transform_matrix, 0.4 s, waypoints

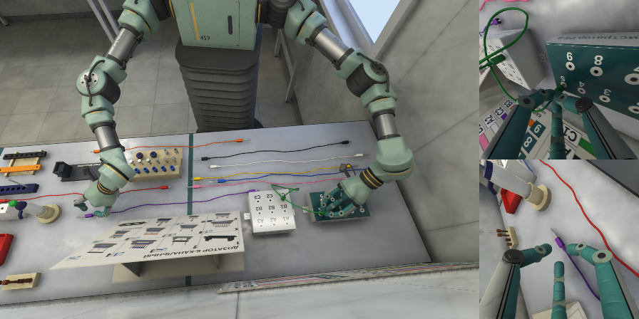R 698 -358 53, 32 -63 -71, -32 63 -71, 27, tips 0 -22 147, 19 11 146, -19 11 146. L 622 429 79, 40 -50 -76, -46 61 -64, 4, tips 0 -3 145, 7 -10 148, -10 -11 148. Base. Camera 824 165 777, -45 -5 -89, -11 99 0
right matrix: -0.893 -0.316 0.321 0.698 -0.450 0.633 -0.629 -0.358 -0.004 -0.706 -0.708 0.053; gripper: 0.027; thumb: 0.000 -0.022 0.147; index: 0.019 0.011 0.146; middle: -0.019 0.011 0.146
left matrix: -0.794 -0.457 0.401 0.622 -0.608 0.613 -0.504 0.429 -0.016 -0.644 -0.765 0.079; gripper: 0.004; thumb: 0.000 -0.003 0.145; index: 0.007 -0.010 0.148; middle: -0.010 -0.011 0.148
base: 0.000 0.000 0.000

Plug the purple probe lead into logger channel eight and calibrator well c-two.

right matrix: -0.893 -0.318 0.319 0.700 -0.451 0.632 -0.630 -0.358 -0.001 -0.706 -0.708 0.052; gripper: 0.028; middle: -0.018 0.010 0.146
left matrix: -0.798 -0.476 0.369 0.620 -0.603 0.631 -0.488 0.426 -0.001 -0.612 -0.791 0.049; gripper: 0.000; thumb: 0.000 -0.005 0.143; index: -0.003 0.002 0.142; middle: 0.001 0.001 0.142
